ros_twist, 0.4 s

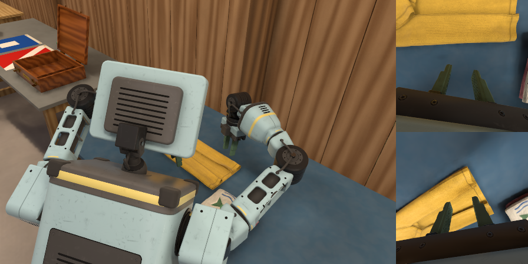R 569 -197 97, -12 6 -99, -72 -69 5, 40. L 437 -22 102, 15 -7 -99, -70 -71 -5, 40. Base. Camera -401 -343 872, 78 22 -58, 30 -95 3

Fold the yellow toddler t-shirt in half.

right_twist: {linear: {x: 0.020, y: -0.032, z: -0.025}, angular: {x: 0.08, y: 0.03, z: 0.51}}
right_gripper: {position: 0.040}
left_twist: {linear: {x: 0.025, y: -0.171, z: -0.025}, angular: {x: -0.10, y: -0.02, z: 0.43}}
left_gripper: {position: 0.040}
cmd_vel: {linear: {x: 0.000, y: 0.000}, angular: {z: 0.000}}
